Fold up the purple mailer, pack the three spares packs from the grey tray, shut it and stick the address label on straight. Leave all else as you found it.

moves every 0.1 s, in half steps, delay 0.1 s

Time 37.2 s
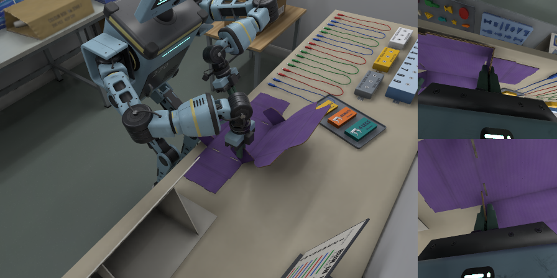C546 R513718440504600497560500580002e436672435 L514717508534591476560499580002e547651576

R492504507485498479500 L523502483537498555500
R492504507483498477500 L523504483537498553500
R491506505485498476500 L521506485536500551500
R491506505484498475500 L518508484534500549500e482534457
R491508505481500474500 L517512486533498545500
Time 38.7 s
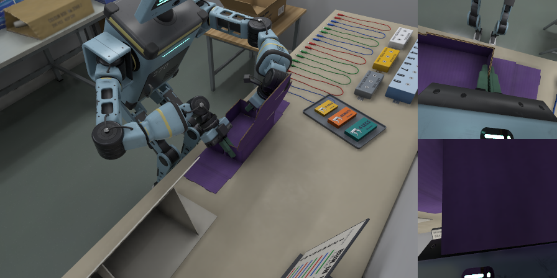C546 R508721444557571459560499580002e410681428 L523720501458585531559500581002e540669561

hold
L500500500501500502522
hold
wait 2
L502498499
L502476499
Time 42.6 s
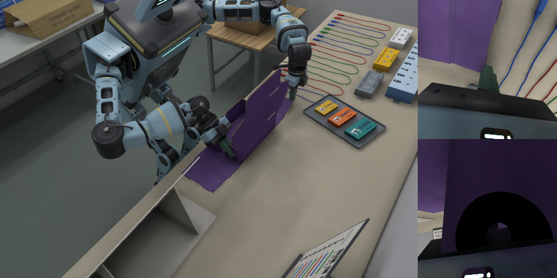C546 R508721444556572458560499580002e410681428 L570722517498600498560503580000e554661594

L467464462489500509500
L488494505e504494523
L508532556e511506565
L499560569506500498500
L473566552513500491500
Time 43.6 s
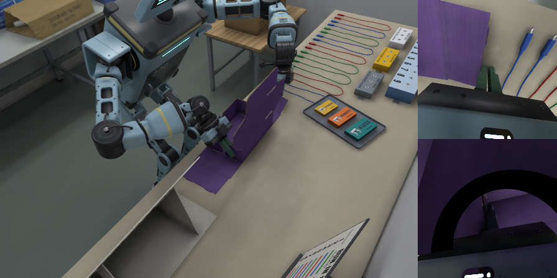C546 R508721444556572459560499580002e410680428 L559726528499600497560503580012e556661606

L482440473473502521524e499488527
L479446466470502518500e500494524
L479454460469502513517e500504518
L479466454469502510500e500510516
L480476452467502507516
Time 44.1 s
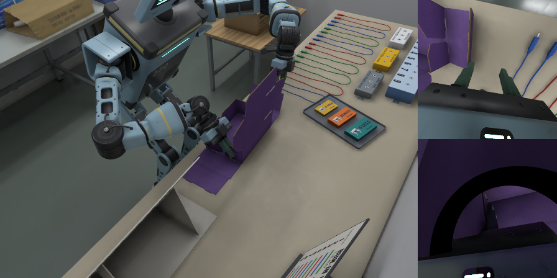C546 R508721444556572458560499580002e410681428 L555712522484596475558529576064e556660613

L479484447469502503500
L480486446470502499511
L475488440472502495500
L471492438477502488495
L464494433484500482500e500488463
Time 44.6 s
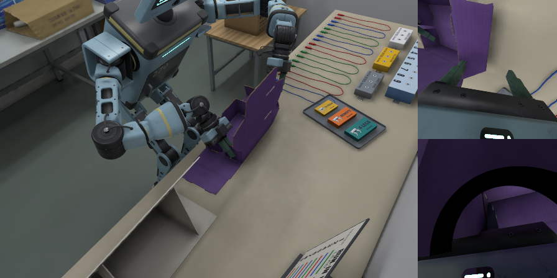C546 R508721444556572458560499580002e410681428 L548706508482585450559550563090e556663613

L458498433492498478481e497476444
L455504436499496474500
L456510446503492473479
L459524467508490472500
L464540486512490474492
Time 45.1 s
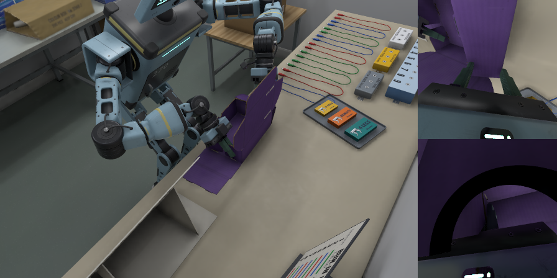C546 R508721444556572459560499580002e410681428 L537705492501583444567541562052e555658598

L475558498519488479500
L487572506523486480490
L493584511528484487500e482504439
L496594517532482494489
L512552508523484490500
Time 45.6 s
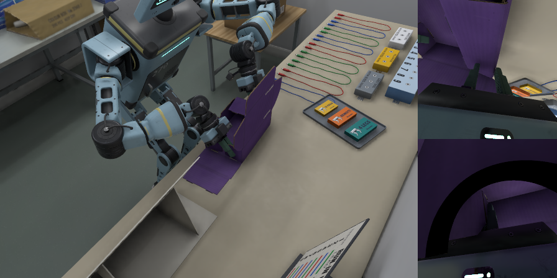C546 R508721444556572459559499580002e411681428 L532713491528586457567514573034e550653583

L509538508519490492490
L515536511512494495490
L519536507506498500500
L518538506
L514534507
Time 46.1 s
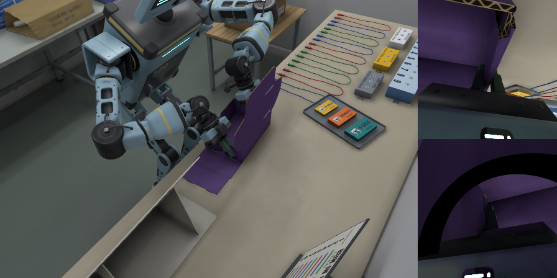C546 R508721444556572459559499580002e411681428 L535722492538588470561501579014e548655576

R502500499500500500500 L500496500500500500500
hold
hold
R499504498
hold
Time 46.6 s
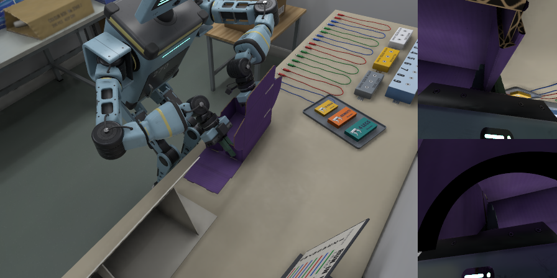C546 R508721444557572460559498581002e410681428 L535723492537588470560501580014e548656576

L501500502
L504512505
L506524510503500500500
L506528510
L504528507
L505528506
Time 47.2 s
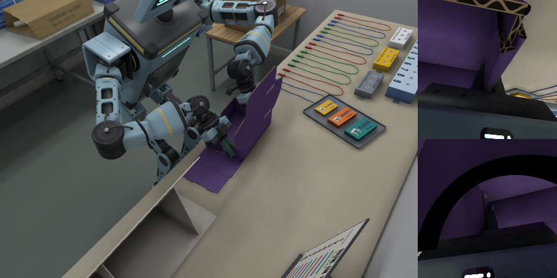C546 R508721445557572460559499581002e411681428 L536725492537588471561501579014e548658577

L505528506502500499493e499508496
Le500502500
hold
hold
hold
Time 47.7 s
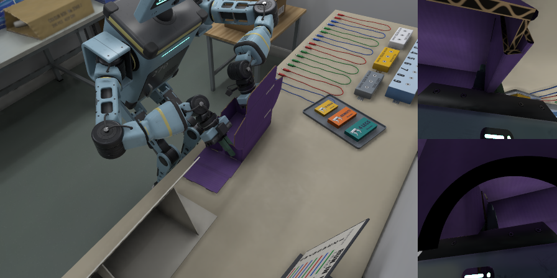C546 R508721445557572460559499581002e411680428 L536726493537589473560500580011e548657576

hold
L507526505497502497510
hold
L507524505
L507516505497502497491
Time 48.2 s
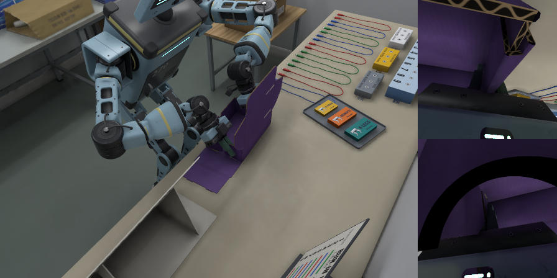C546 R508721445557572460559499581002e411681428 L535726493537589473560500580021e547657575

L507506505
L507506505
hold
hold
hold
hold
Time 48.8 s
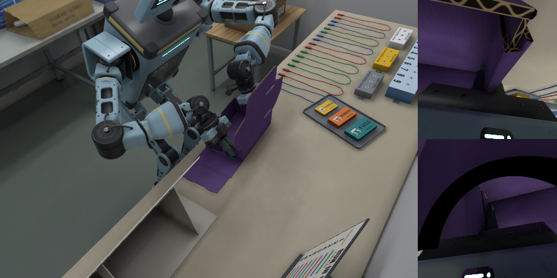C546 R508721445557572460558499581002e411681428 L536725493537589473560500580012e548657576

R500502494497502500522 L507508505499502498494
L507508505499502498494
hold
L501508502
R503486500
R503462500 L501504502
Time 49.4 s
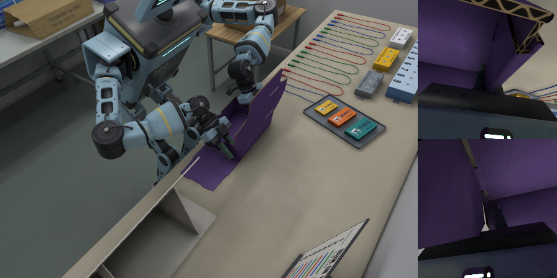C546 R508721444556572459559499581024e411681428 L536725493537589473560500580009e548657576

R503432500 L501502502
R502408499
R495414494505502506500 L507502505
R483442486514502517500e495456494 L516502513
R475472487520500523500 L531504524
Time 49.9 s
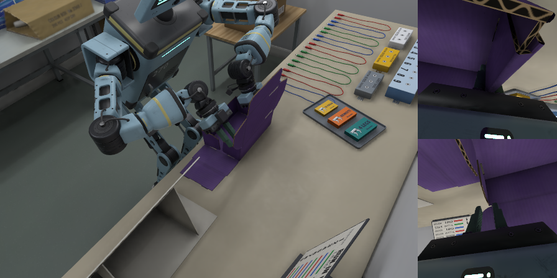C546 R508704444555573459559500580024e412673427 L536725494537589472560500580009e548657577

R472494498521500524500 L548504538
R478510514521500527476 L563502549e520494560
R485518523521500527500 L572502557e519492568
R490524519519500526500 L572502557e517496572
R489534509519500526500 L567504553e515504569
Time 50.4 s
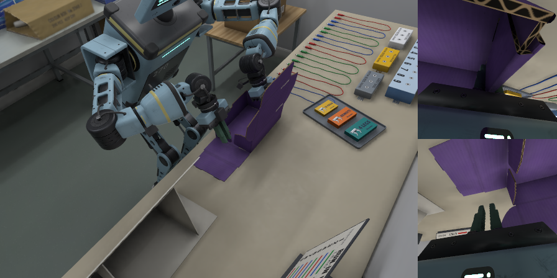C546 R502702445537590475560498580004e413668427 L549725503536589472561500580009e553656590

R488544492519500526500 L553504544e509502553
R482554476521500527500 L537504531
R480560467519500526500 L524504516
R478570469519500526500 L511508507
R485564479517502523500
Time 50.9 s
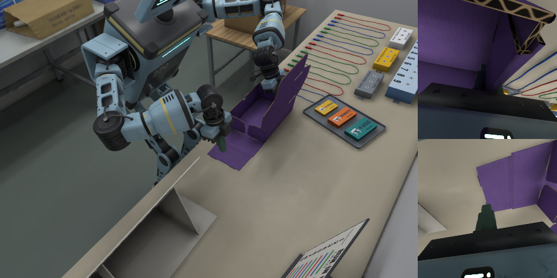C546 R498714442514599492560498580000e416672428 L561725513536589472561500579009e555657602

R492552491513502515500 L503508500
R499538498508500509500 L503508500499500496505
R502526499
R502516499
L503510500499500498500
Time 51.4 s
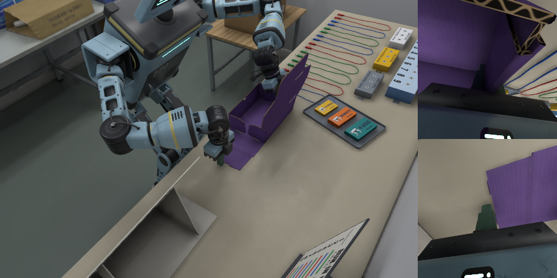C546 R496727439501600503561497580000e419677429 L561725513537589472561500580014e555657603

hold
R500500500 L503508500499500498497
hold
hold
hold
R508496503500498500500 L503512500500500497496
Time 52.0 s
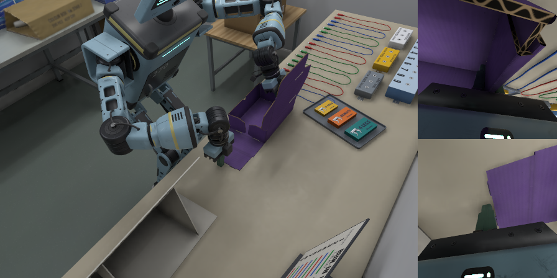C546 R495728439501600502561497580000e419677429 L561725513537589472561500579011e555657603

R512492508 L501516502
R513494510500498500500 L501520502
R509496508 L501522502
R505492503 L501522502499500498497
R504484502e502486499
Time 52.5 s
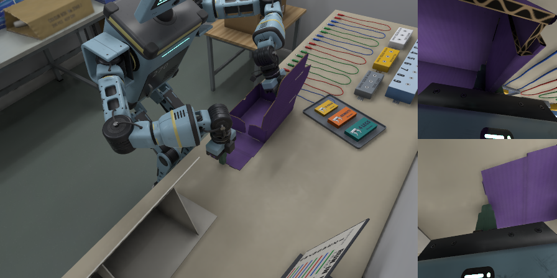C546 R497726441501600502559497580000e421677430 L561725513537589472561500580009e555657603

R504476502
R507470505504500499500 L501524502500500497505
R512462511506500498500
R516458518506500495500 L503526500
R522456529508500493500 L503524500
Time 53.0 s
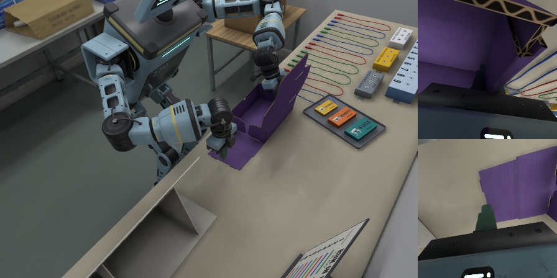C546 R499719442502600505559495580000e422673430 L561725513537589472561500580014e555657603

R523464527509500495500
R495492488506500498500 L503522500500500497497
R463526445 L503522500499500496494
R462558446494500505500e462514490 L504516502
R486570478485500510500 L503512500
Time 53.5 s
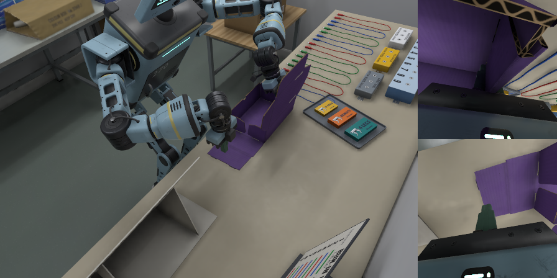C546 R498714441506599509559489580000e419673429 L561726513536589472561501579009e555657602

R508548506487500509500 L503510500
R517516517497500503515 L503510500499500496497
R512484511505500496500
R505464503513500491533
R507446505520500486500
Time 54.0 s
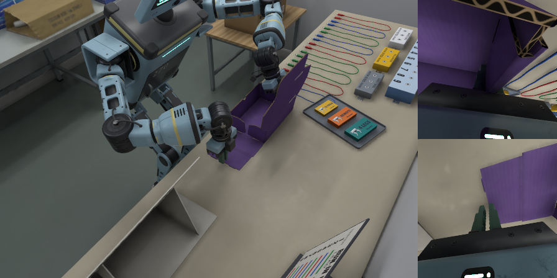C546 R498723441502600504559495580015e421675430 L561726513536589472561500579009e555657602

R515440514524500482521
R522444523523500478500
R528454529523500475516
R534468534519500473500e487504498
R537478534515498471516e490508498
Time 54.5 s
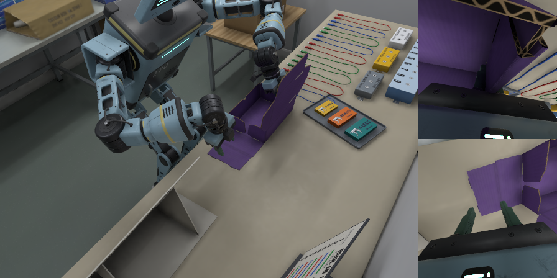C546 R502708445520595523556469577064e417674428 L561726513536589472561500579009e555657602

R541484536512498471500e494514500
R544488536509498471511e498516501
R548488541502498472500
R549490548495498475495
R551492556489500481500
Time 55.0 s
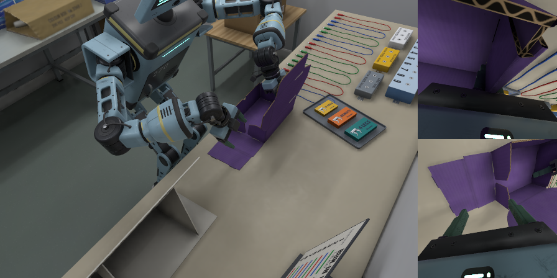C546 R513704455543584532544449574090e416677429 L561726513536589472561500579009e555657602

R553496562481502484481
R548504562475504490500
R537510558473508497479
R519522550472510501500
R503532537471510503492e540486516
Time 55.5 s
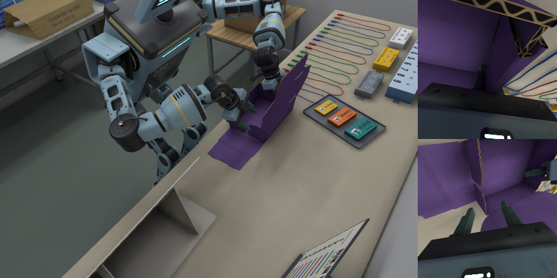C546 R525703470553583516540458582052e428677432 L561726513536589472561500579009e555657602

R497536518471512506500
R498536501471514509490
R498536491472514513500
R497534490475516516488
R495532488479514515500
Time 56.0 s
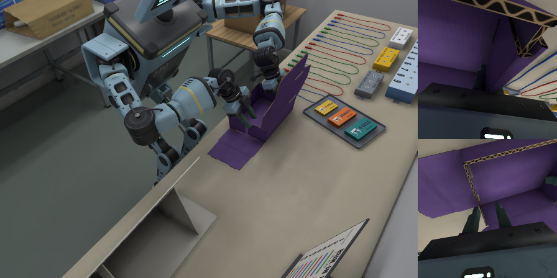C546 R525712475547587488552484584034e438674436 L561726513536589472561500579009e555657602

R495530488482510513493
R497524484491506508500
R500520484
R501526489
R502532496
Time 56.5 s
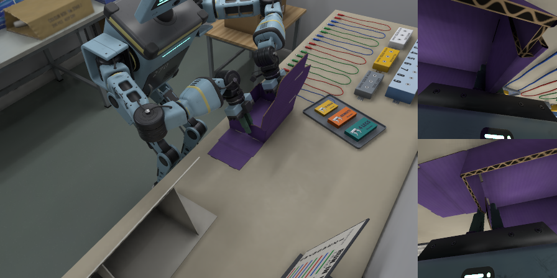C546 R525719471538589473559499580015e443675439 L561726513536589472561500579009e555657602

R502528499
R500522500
R500512500e500498500
R500506500
hold
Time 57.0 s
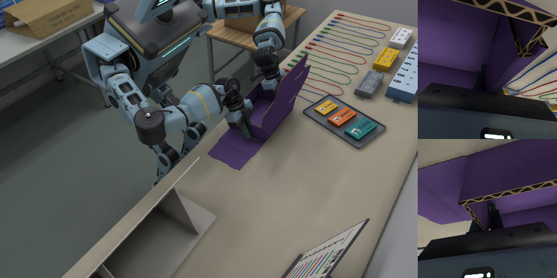C546 R525725471538589474559499581015e442678439 L561726513536589472561500579009e555657602

hold
hold
R501504502497500500492
hold
hold
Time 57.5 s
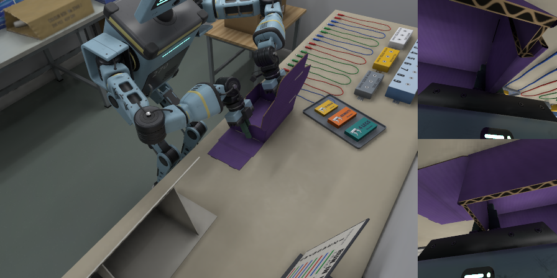C546 R525725471538589473559499580004e442677439 L561726513536589472561500579009e555657602

hold
R502504499500500500507
R502506499
R502506499 L503506500497500497504
L503500500
R502500499 L503494500
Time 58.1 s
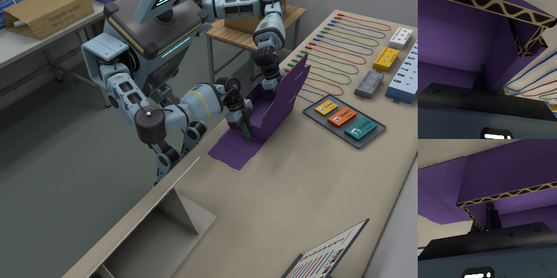C546 R525725471537589473559499580011e442677440 L561725513536589472561501579013e555657603

R500490500 L503492500
R500486500 L503490500
hold
hold
hold
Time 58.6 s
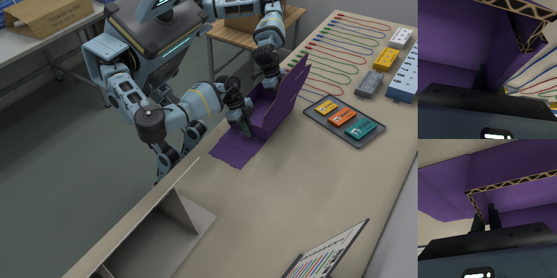C546 R525724471538589473559499580011e442677439 L562724513537588471561500579013e555657603

hold
R500500500
L499500498
hold
L499500498
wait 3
R500500500500500500513 L501504502
R500496500 L504508505500500500493
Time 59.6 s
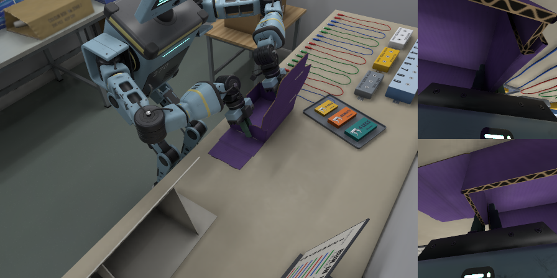C546 R525724471538589473559499580011e442677439 L561724513537588471561500579013e555657603

R500476500 L504512505
R500448500 L500512503
R503416500 L498514501
R498400494501500502500e499444496
R474422472508500509500
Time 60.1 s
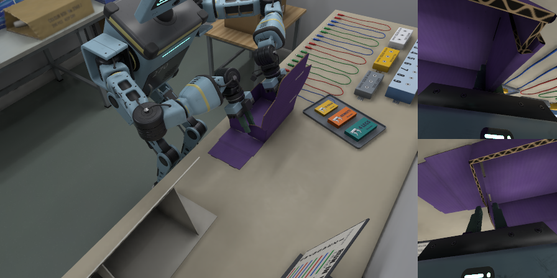C546 R525713471538588473559499580024e443672439 L562725513537588471561500579009e555657604

R448458445514502517476
R426498426517500520500 L498514501502500499500
R417524418517500523500
R418544417517500523500e416516467
R425558419517500523500 Le499498493
